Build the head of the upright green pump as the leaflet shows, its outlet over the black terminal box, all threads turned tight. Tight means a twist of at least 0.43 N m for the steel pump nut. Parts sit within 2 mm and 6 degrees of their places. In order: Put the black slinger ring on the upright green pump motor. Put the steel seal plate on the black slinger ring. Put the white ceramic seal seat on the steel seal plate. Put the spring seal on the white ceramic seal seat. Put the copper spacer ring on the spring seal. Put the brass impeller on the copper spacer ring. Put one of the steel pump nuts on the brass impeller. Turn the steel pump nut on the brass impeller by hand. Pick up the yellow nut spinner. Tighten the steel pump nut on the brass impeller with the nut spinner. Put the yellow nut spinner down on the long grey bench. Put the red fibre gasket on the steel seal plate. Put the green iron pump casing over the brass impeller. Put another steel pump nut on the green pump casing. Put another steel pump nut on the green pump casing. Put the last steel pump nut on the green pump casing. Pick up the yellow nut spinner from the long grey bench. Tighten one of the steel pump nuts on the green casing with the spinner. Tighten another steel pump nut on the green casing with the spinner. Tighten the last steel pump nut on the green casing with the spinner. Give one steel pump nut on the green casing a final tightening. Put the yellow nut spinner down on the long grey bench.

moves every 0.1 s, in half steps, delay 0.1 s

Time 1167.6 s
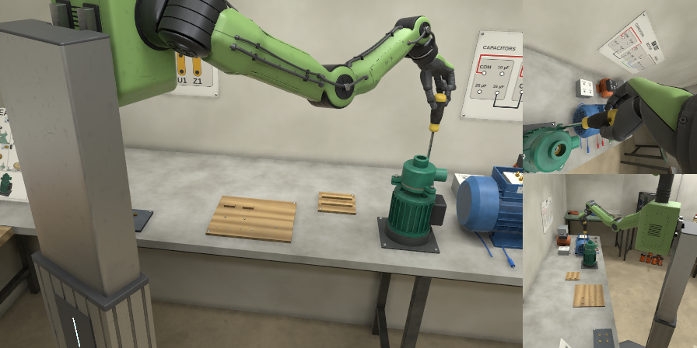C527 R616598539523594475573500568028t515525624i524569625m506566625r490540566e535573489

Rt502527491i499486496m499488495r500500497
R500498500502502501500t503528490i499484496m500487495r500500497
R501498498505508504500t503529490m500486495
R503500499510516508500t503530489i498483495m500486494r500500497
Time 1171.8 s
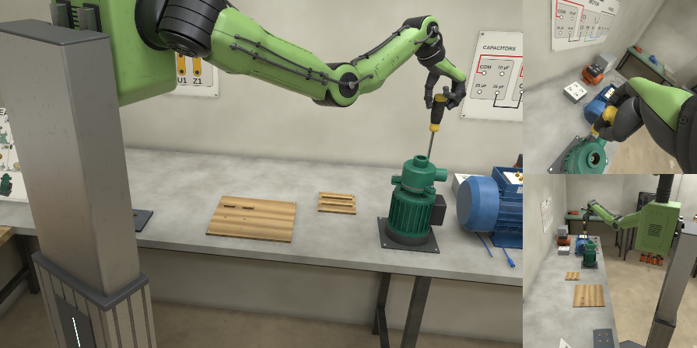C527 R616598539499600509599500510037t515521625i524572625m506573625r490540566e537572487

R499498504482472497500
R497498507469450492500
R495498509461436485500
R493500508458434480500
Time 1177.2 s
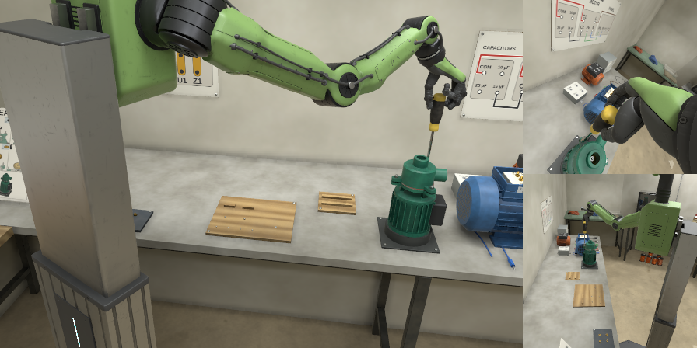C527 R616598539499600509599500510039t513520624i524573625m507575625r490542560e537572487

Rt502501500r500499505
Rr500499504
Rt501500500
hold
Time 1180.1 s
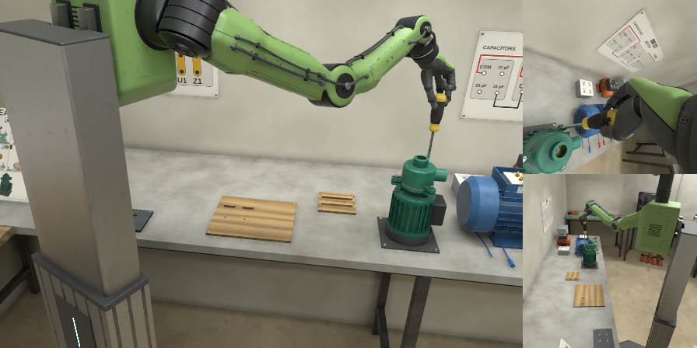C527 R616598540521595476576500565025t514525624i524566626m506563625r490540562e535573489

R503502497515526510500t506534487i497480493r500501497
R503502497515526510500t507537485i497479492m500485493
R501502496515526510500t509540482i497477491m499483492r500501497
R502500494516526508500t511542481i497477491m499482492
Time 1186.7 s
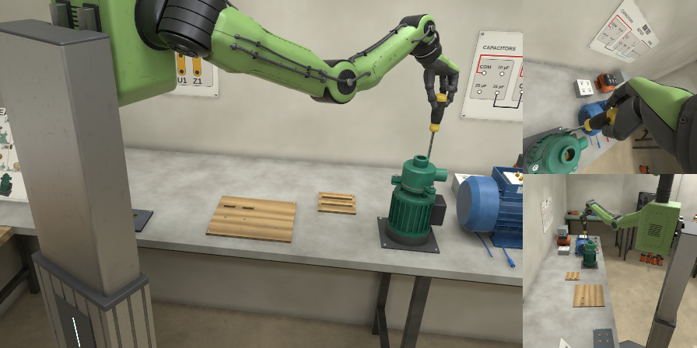C527 R616598539511598483585500553024t511526624i525566625m507565625r490541559e536571490

R501500496516526508500t511540482i496480492m499481492r500501498
R501502496516526508500t512541481i496479492r500501499
R502502494515526506500t514541481r500501499
R500500494513524505500t516541481i497480493m498480492r500501499
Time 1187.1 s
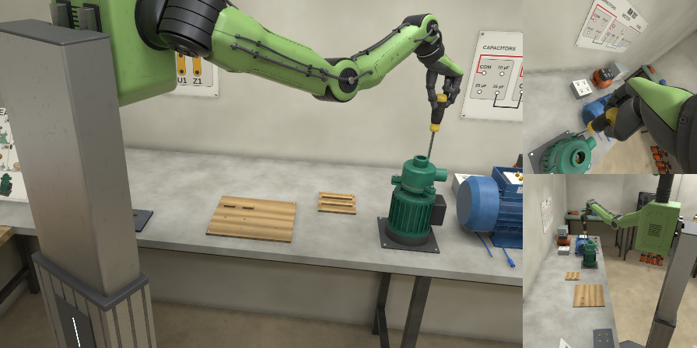C527 R616598539503600493593500536023t507527624i524565625m508565624r490542556e537570489

R501500496511520504500
Rt518542480m497479491
R500502500
Rt520542480
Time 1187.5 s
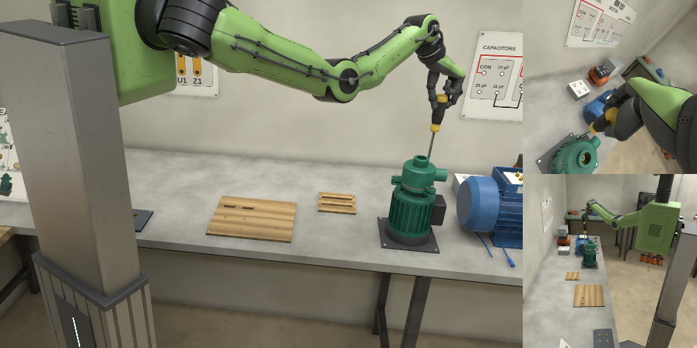C527 R616598539501600499596500526022t507527624i526564625m506566625r490543556e537570489

hold
Rt520541480i494479491m501480491
hold
hold
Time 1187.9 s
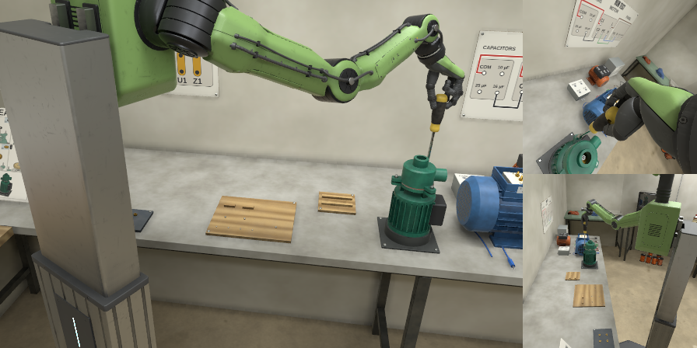C527 R616598539500600499596500527022t510528624i525565626m504565625r490543556e537570489

R501502498
Rt518540480
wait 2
R501502496506512500500
R502502494512520502500
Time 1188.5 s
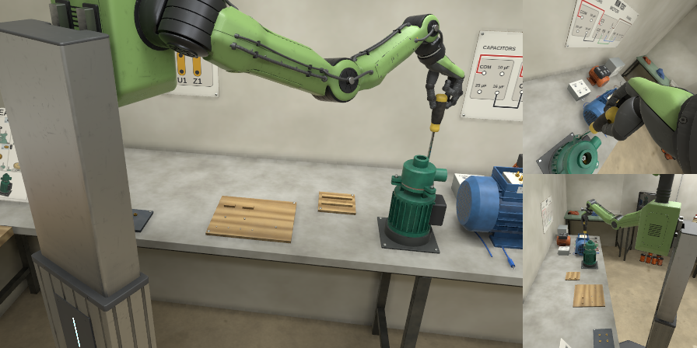C527 R616598539500600499596500527022t512528624i524565625m504565624r490543556e537570489

R501502492514524503500
R501502492514524503500
R500502494510516502500
Rt519540480
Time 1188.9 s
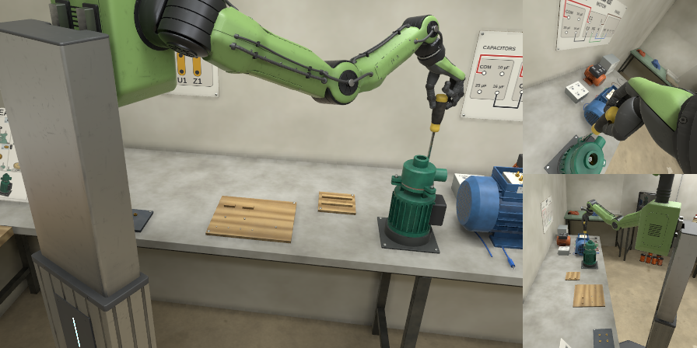C527 R616598539499600508599500512021t510529623i524564625m505566624r490543556e537571488

R500502496502504501500
hold
Rt515531488i497484494m500484494
Rt506511497i499495498m500494498
Rt500499500i500501500m500501500
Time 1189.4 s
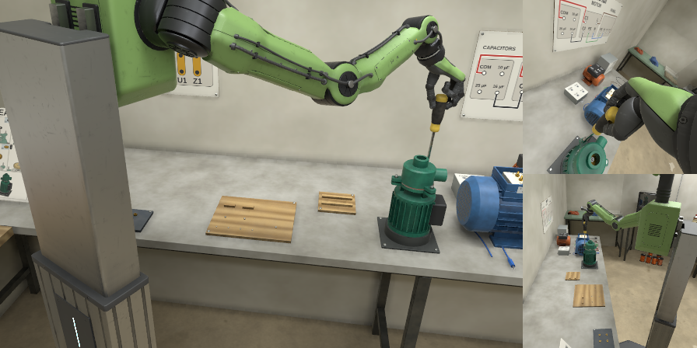C527 R616598539499600509599500512021t510529623i524564625m504566625r490543556e537571488

Rt500498500i500502500m500502500
Rt501497500i500504500m500503500
Rt501497500i499504500m500504500
Rt503493500i499508500m501507500r500498504
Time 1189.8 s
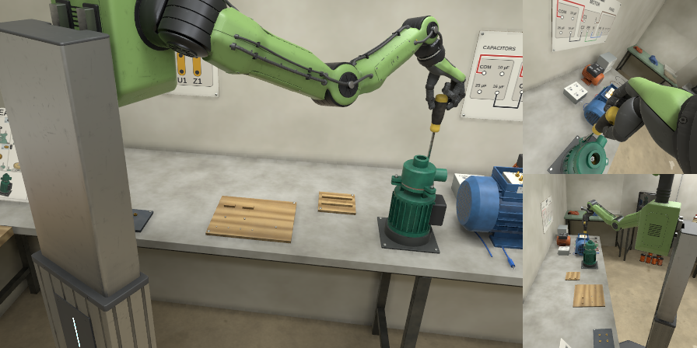C527 R616598539499600509599500510028t510525624i524567625m504569624r490543556e537572487

Rt503495501i500505500m501504501r500499505
R500498500t503498501m501501501r500499505
Rt502500500r500499506
Rt502501500m501499500r500499505
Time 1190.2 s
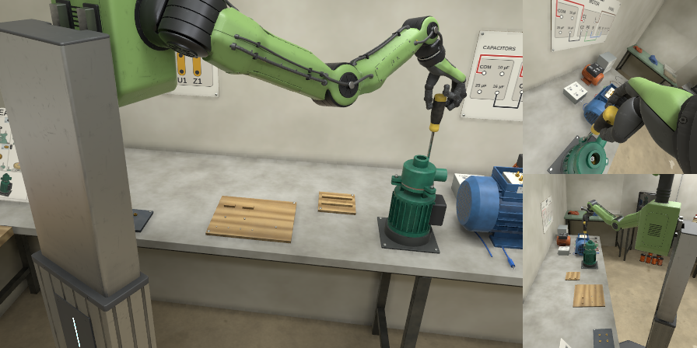C527 R616598539499600509599500510038t513520624i524573625m505573625r490542561e537572487

Rr500499504
hold
hold
hold
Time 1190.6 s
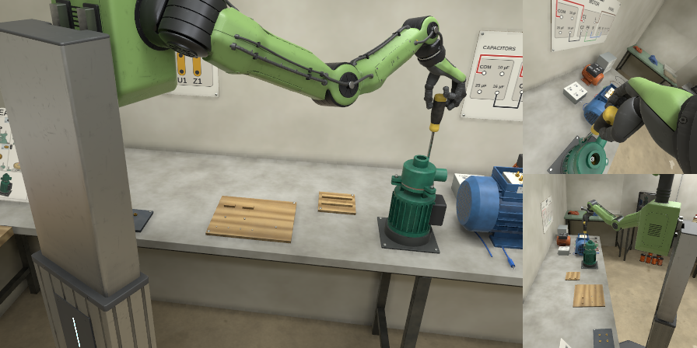C527 R617598539499600509599500510037t515521624i524573625m506573625r490540566e537572487

hold
R498498499
hold
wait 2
R499500502496496500500
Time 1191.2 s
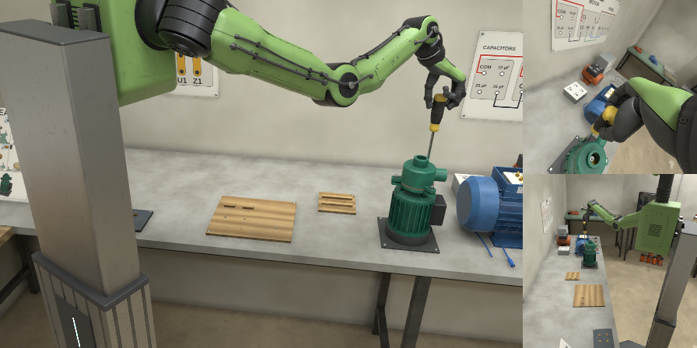C527 R616598539499600509599500510037t515521624i524573625m506573625r490540566e537572487

R499498502492486499500
R498498506479466494500
R497498507465444491500
R495498509459434484500
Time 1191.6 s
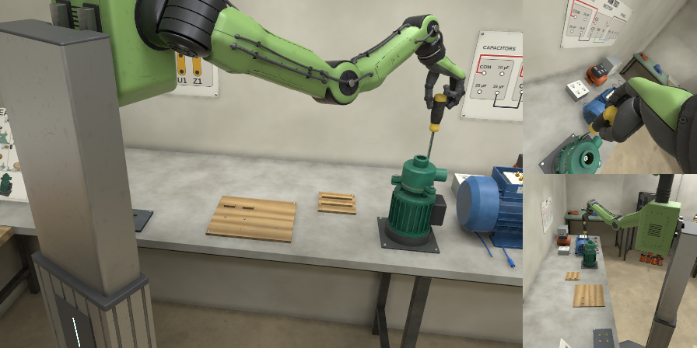C527 R616598539502600495595500533037t515521624i524573625m506573625r490540566e537570489

R495498509460434481500
R493504506469448482500
R494500504478462485500
R496502500488480491500
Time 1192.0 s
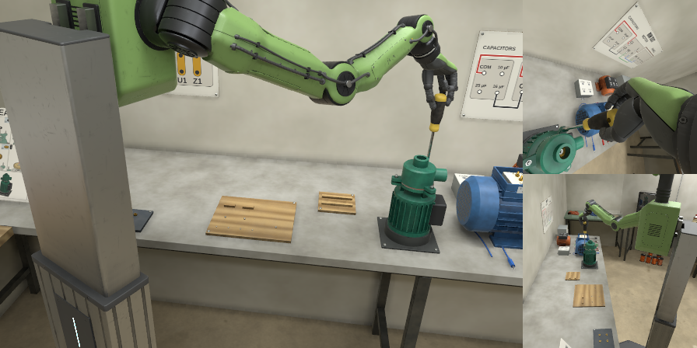C527 R616598539519595477577500564037t515521624i524573625m506573625r490540566e536572490

hold
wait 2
Rt500505500i500495500m500495500
hold
Ri500495500m500495500
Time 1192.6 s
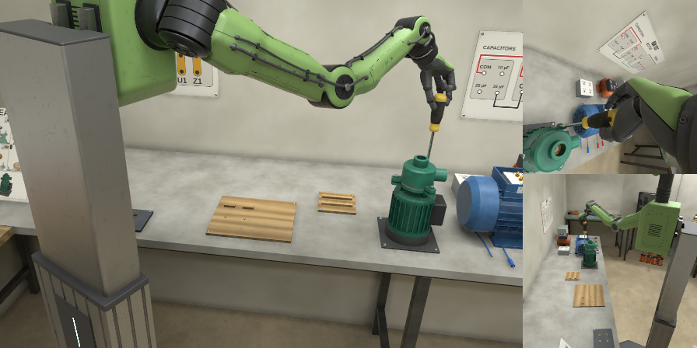C527 R616598539523594475573500568035t515522624i524572625m506572625r490540566e535573489

Rt500499500i499500500m500495500
Rm500495500
Rt500502500i500499500m500499500
Rt501516497i500493499m500496498r500500499
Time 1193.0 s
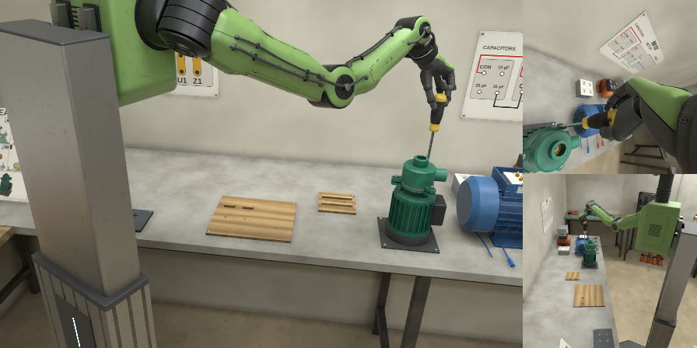C527 R616598539523594475574500568030t515522624i523569625m506565626r490540566e535573489

Rt502523494i499489497m500493496r500500497
R500500500502502501500t502522494i499489497m499491496
R502500501505508504500t502524492i498487496m499488495r500500497
R503500499510516508500t503528490i498485496m499487495r500500497
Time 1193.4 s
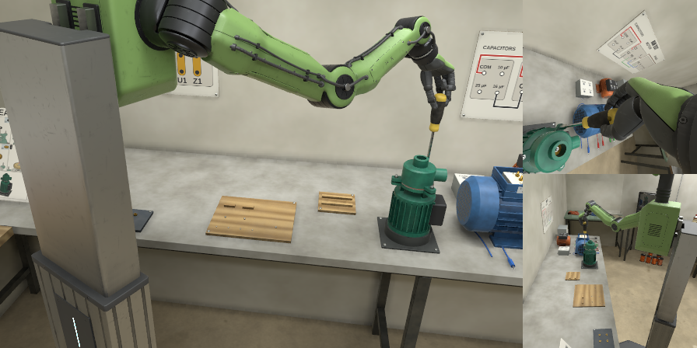C527 R616598539522594475574500567026t515526624i524568625m506566625r490540563e535573489

R503500499514522509500
R503500497515524510500i498484495m500487494r500500497
R501500496515526510500t506532487i497483494m500485493
R501500496515526510500t508536485i497481494m500483493r500501497
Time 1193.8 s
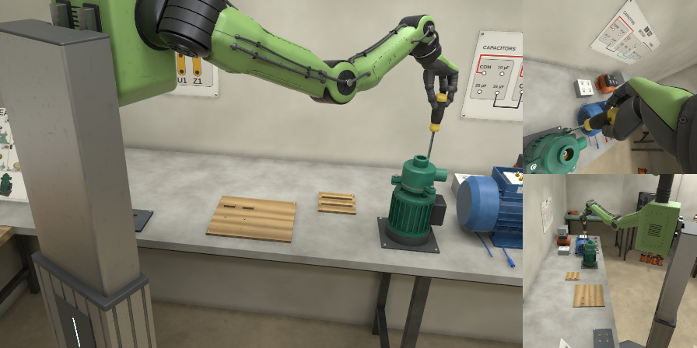C527 R616598539512598482584500555025t511527624i524567625m506565625r490540559e536571490

R501500496516526508500t510539482i497480493m499482492
R501500496516526508500t512539482i497481493r500501498
R502500494517526506500r500501499
R502500494515526506500t515539482m499481492r500501499
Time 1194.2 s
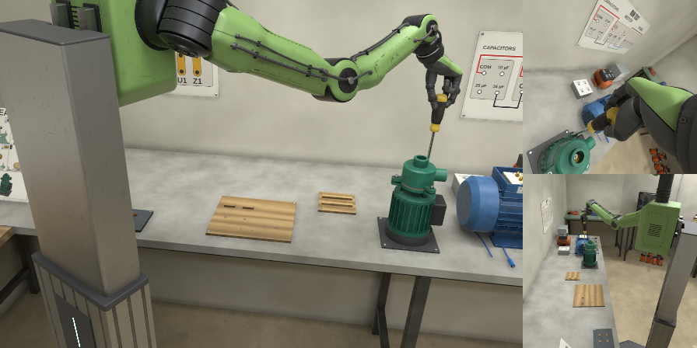C527 R616598539504600491592500538024t507527623i524566625m506566624r490541557e537570490

R500500496513522505500
R499500497509516504500t518538482m499480492r500501499
R501500498
R501500498t519538482
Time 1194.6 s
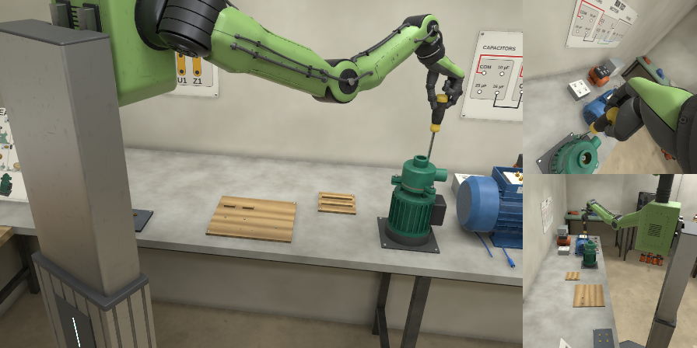C527 R616598539501600499596500526022t508528623i524564625m506566624r490543556e537570489

hold
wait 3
Rt518538482
R500500496
hold
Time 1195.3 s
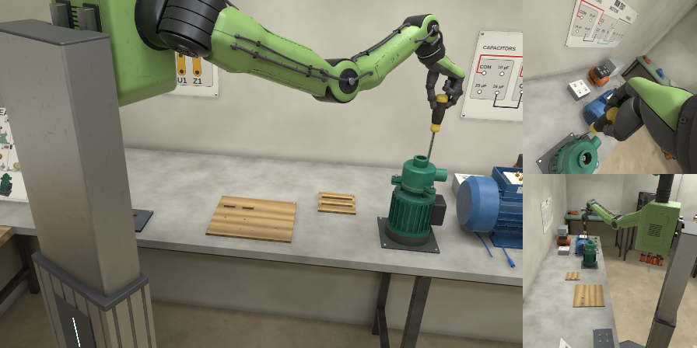C527 R616598539501600499596500527022t511528623i524564625m506566624r490543555e537570489

hold
hold
R500500496506512502500
R500500496512520502500
R500502494514524503500
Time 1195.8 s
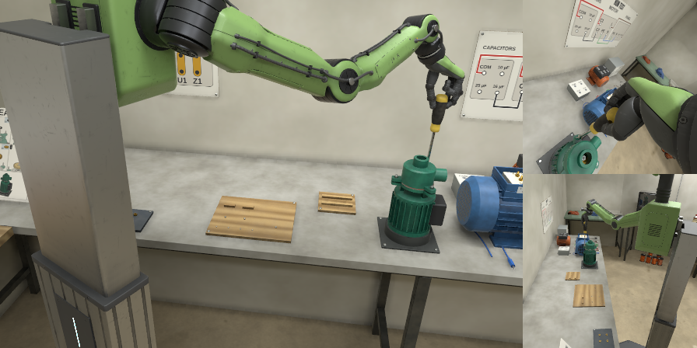C527 R616598539500600500597500524022t513528624i524564625m506566624r490543555e537570489

R500502494514524503500
R500502494510516502500
hold
Rt518538481
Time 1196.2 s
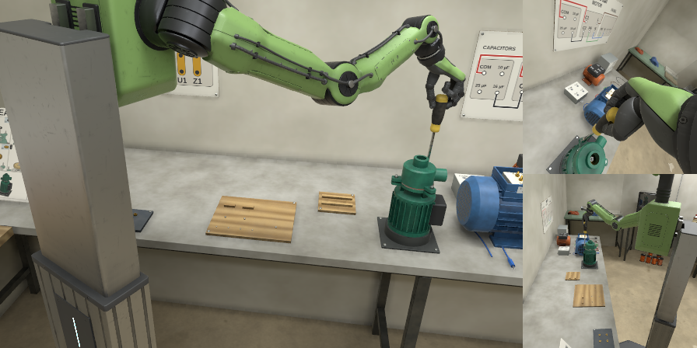C527 R616598539499600509599500512021t511529623i523563624m506566624r490543555e537572488

hold
R500502496502506501500
R500502494510516502500
R501502492516524502500
R501500492513520501500
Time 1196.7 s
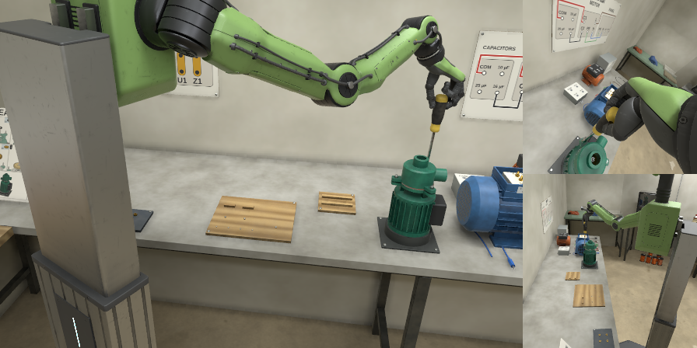C527 R616598539500599511600500508021t511529623i524563624m506567624r490543555e537572487

R500500494
Ri496483493m499478491
hold
R500500494504506501500
R499502491511516500500
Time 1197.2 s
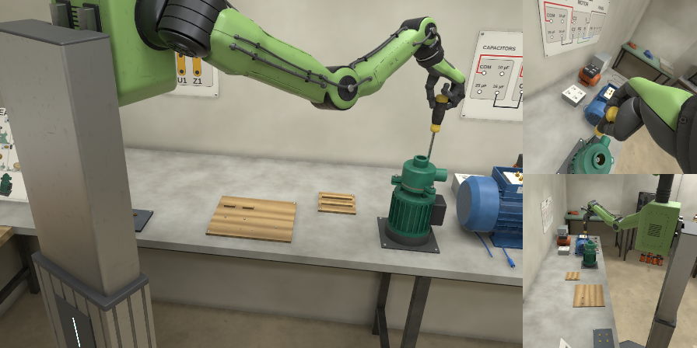C527 R616598539500599516600499502021t510529623i523563624m504567624r490543555e536573486

R499502491517524500500
R499502491515520501500
R501502492508512501500
Rt513535482i499486494m502479492
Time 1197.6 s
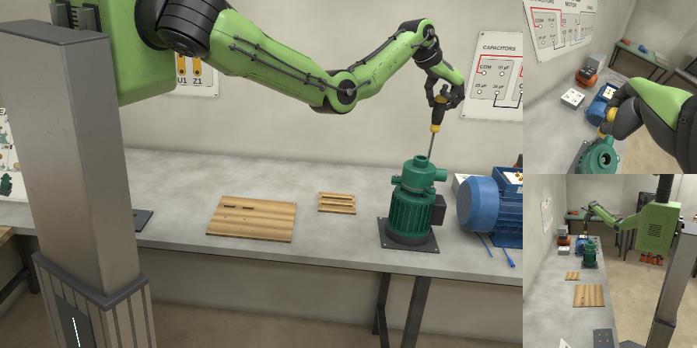C527 R616598539502597524600500492018t517530623i522561624m503567624r490543555e536575485

hold
R498500493499502502500t512532485i498488495m501483494
R500500496495498502500t510528488i497490495m499484495
R500498500491490501500t509524491i497491497m499486496
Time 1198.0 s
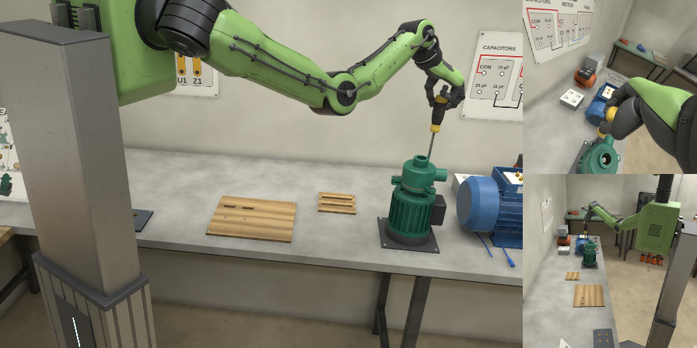C527 R616598538503597523600500491019t519530623i523561624m506567624r490543555e536575484

R501498503487484501500t509521492i498492497m499487496
R500498500485480501500t508519493i498493497m499488497
R500498500485478501500t506518494i498494497m500487496
R499498502483478500500t503516495
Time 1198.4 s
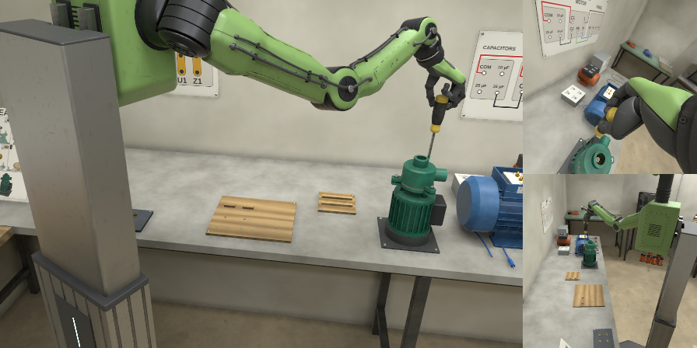C527 R616598538500599513600499504019t521530623i523562624m505566624r490543555e537573486

R499498502483476500500i499495498m500489496
R499498502484476498500t500515496m500490497
R499498502488480498500
R499498502490484498500t497514496
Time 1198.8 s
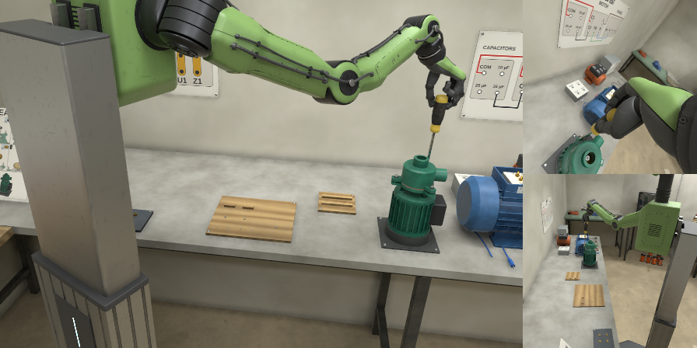C527 R616598539499600502598500520018t523531623i522562624m505565624r490543555e537571488

Rt496510497i499496499m501492497
R500498500498496499500t495507498i500498500m501494498
Rt494507498
R498500499t494508498
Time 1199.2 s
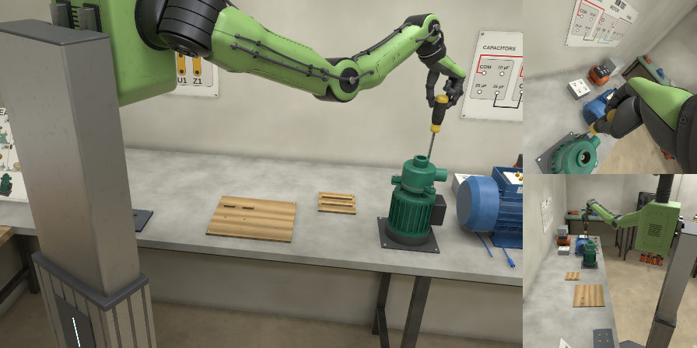C527 R617598539500600498596500527019t523530623i522563624m506565625r490543555e537570489

Rt495507498i500499499m500495498
R497500501t495505499i500501500m500496499
R497500503t495503499i500502500m500497499
R498500506t495501499i500502501m500497499
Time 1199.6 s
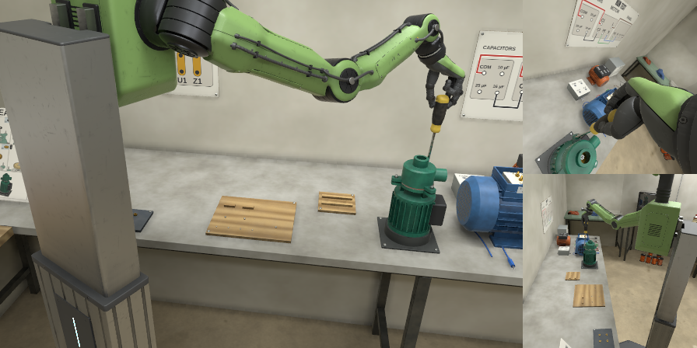C527 R616598539500600498596500527020t520530624i523563624m506566625r490543555e537570489

R498500506500498500500t495498500i501503501m500498499r500500502
R498500506r500499503
Rt497501500i500499500m500497499r500499503
Rt499502500r500499502
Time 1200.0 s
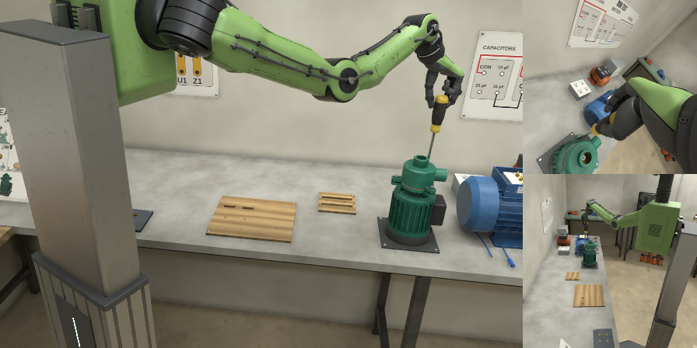C527 R616598540500600498596500528024t515527624i524566625m506566625r490543557e537570489

Ri500499500r500499502
Rt500503500
hold
Ri500499500m500497500
hold
Rt499503499m500496499
R499500502
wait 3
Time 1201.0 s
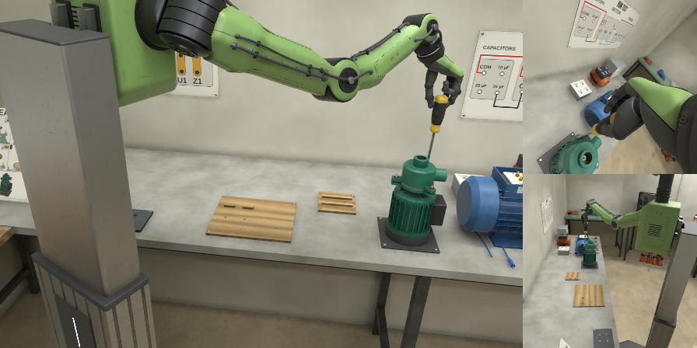C527 R616598540500600498596500528022t515527624i523564625m506565625r490541560e537570489

hold
Rt499496501i499509502m500491494
Rt500486502i498520503m499483482r500500502
Rt500473501i494534500m499480465r500499504
Rt500472499i493531497m500487460r500499505
Rt501479498m501495469
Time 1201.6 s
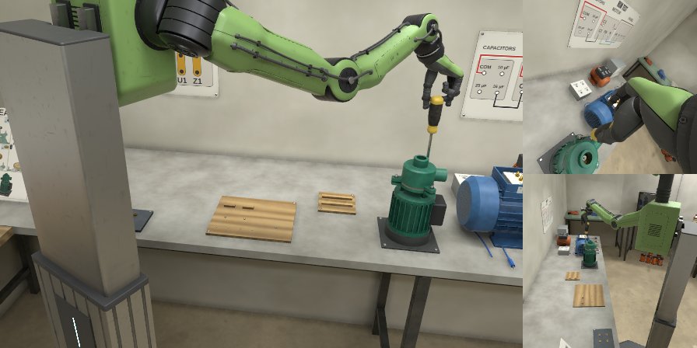C527 R616598540500600498596500528047t514507626i520592627m505545597r490540563e537570489

Rt501486497i497508497m501500486r500500502
Ri499503499m500499494
Rm500500498
hold
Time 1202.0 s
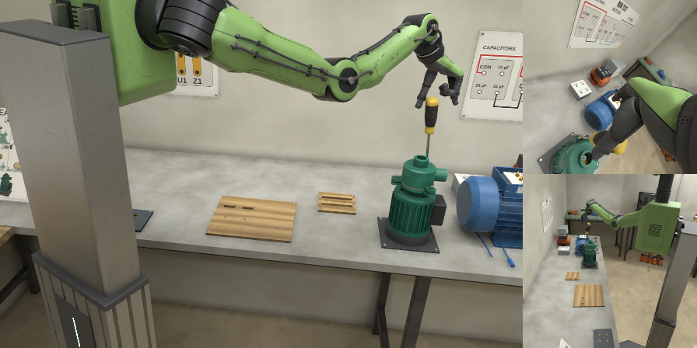C527 R616598540500600498596500528070t515488623i515604624m506544575r490540566e537570489

hold
R493486495501502498500t500510501i500494501
R486472491503508497500t500516502i500489502
R482468480511516494500t500515501i500488501
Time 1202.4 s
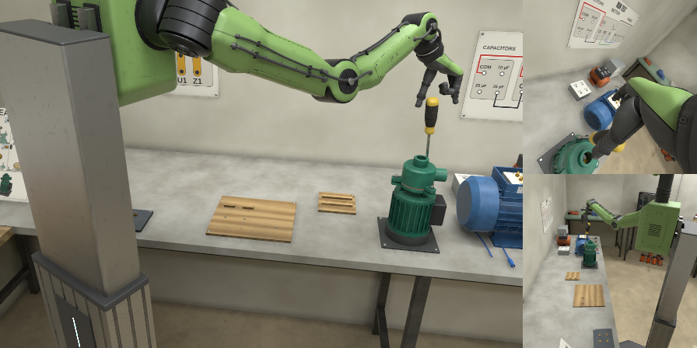C527 R615596539501600498596499527064t515494624i515601625m506544575r490540566e537570489

R477476470516522491500t500511500i500487500
R474486462518526487500t500501500i500497500
R475492458518524487500t500506500i500493500m500500497r500500498
R478496462512518490500t500501500i500499500m500500499r500500501
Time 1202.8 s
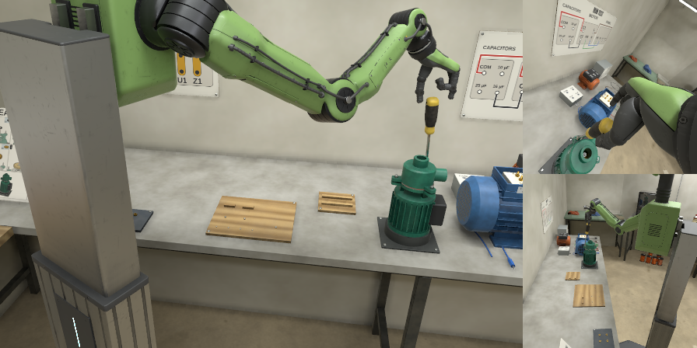C527 R611592533509599509599490511047t515505625i515590626m506544574r490540566e535579481

R484496470507512494500t500506500i500494500m500500499r500500499
R489498485503506499500t500501500i500499500m500500502r500500501
Rt500502500i500496500m500500501
R500500500t500499500i500501500
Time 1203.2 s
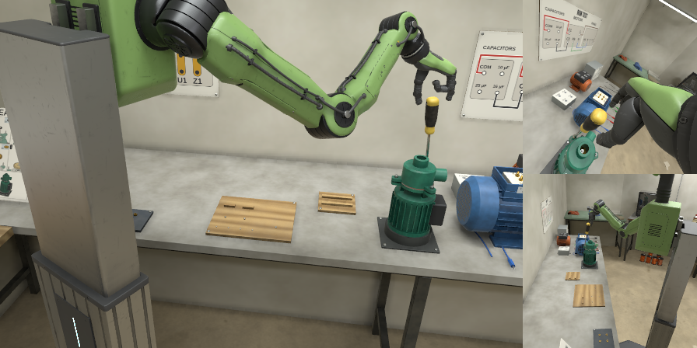C527 R608591528514598513599486503040t515509625i515585626m506544574r490540565e534585473

hold
hold
hold
R503508510500498500500i500499500
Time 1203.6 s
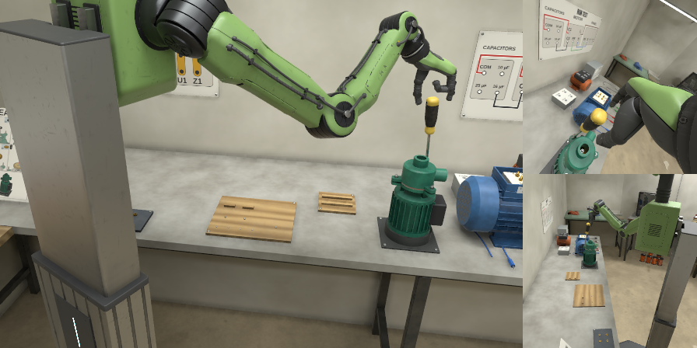C527 R608591528514598513599486503041t515509625i515585626m506544574r490540566e534584473

R506518517502496501500t500504500i500494500m500500498r500500498
R505526519t500499500i500499500m500499500r500500501
R505526515502498501500t500505500i500495500m500500499r500500499
R503526508t500501500i500501500m500500501r500500501
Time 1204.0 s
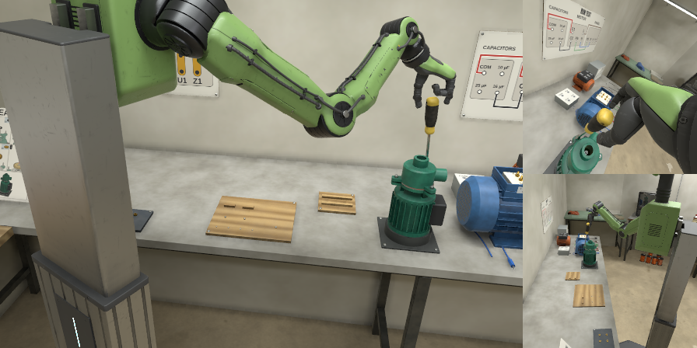C527 R609595531513598514599486504038t515510625i515582626m506543573r490540566e533585475

R503520503t500502500i500496500
R499512502t500499500i500501500
R499504502
R499500502501500498500
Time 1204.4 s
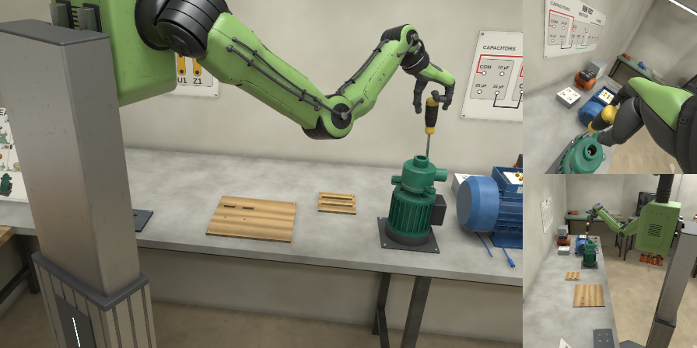C527 R609598532512598514599487505035t515512625i515581626m506544574r490540566e532586475

hold
R500500500500500500500
hold
Rt500503500i500496500
Rt500504500i500495500
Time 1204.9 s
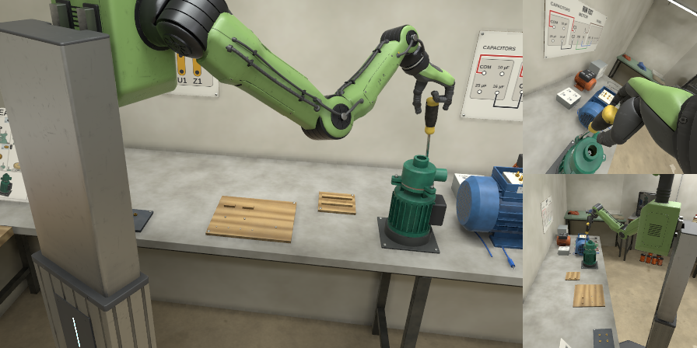C527 R610599532513598515599486505036t515511625i515582626m506544574r490540566e532586475

Rt500504500i500495500
Rt500504500i500495500
Rt500504500i500495500
Rt500504500i500494500
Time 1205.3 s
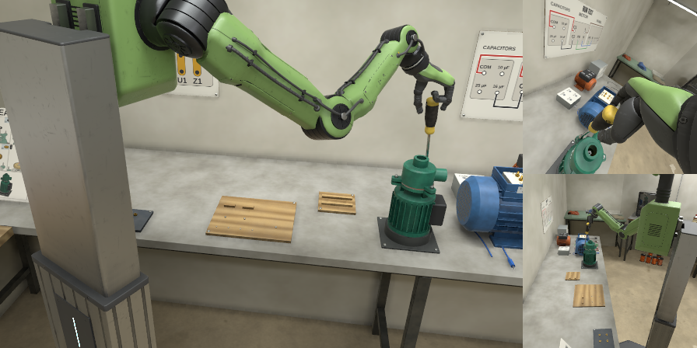C527 R610599532513598515599486505028t515516625i515575626m506544574r490540566e532586475

Rt500505500i500494500
Rt499505500i499494500
Rt499505500i499494500
Rt500506500i500494500
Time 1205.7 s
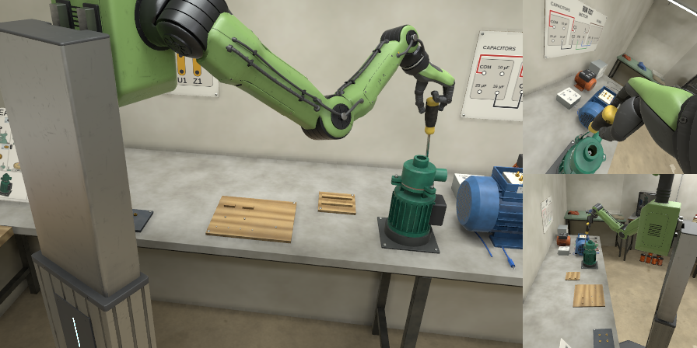C527 R610599532513598515599486505019t515522625i515568626m506544574r490540566e532586475

Rt500506500i500493500
Rt500502499i500497499
Rt500506498i501493498r500500499
Rt501512497i502488496m500500497r500500497
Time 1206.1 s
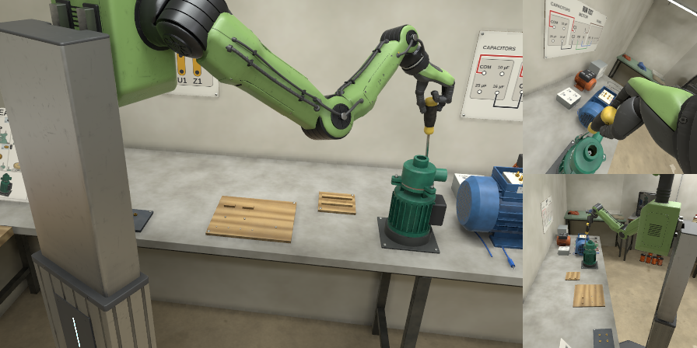C527 R610598532513598515599486505015t515524625i515564626m506544574r490540566e532586475

R500498500t501517496i502485495
Rt501516496m500500497r500500497
Rm500500497r500500497
Rm500500497
Rm500500497r500500497
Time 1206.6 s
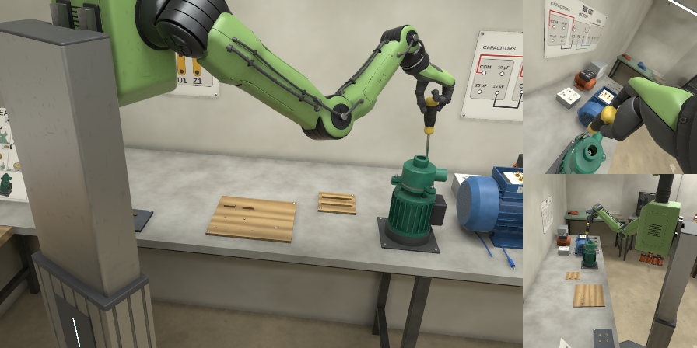C527 R610599532513598515599486505013t515525624i515563625m506544570r490540562e532586475

hold
Rm500500497r500501497
hold
R497496501
Rm500500497r500501498
hold
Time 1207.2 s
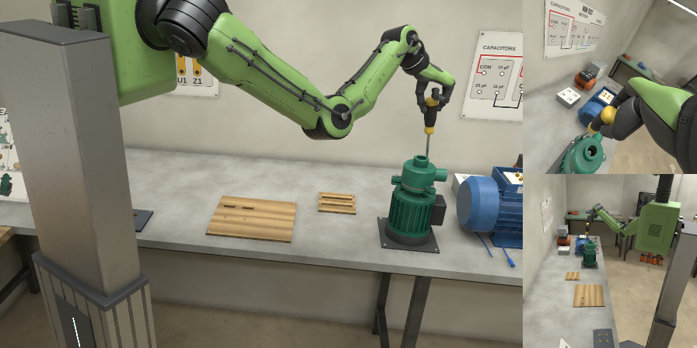C527 R610599532513598515599486505013t515525624i515563625m506544566r490541557e532586475

hold
hold
R501498503499500502500t502517496i503483495m500501499r500501500
R506498507t502518495
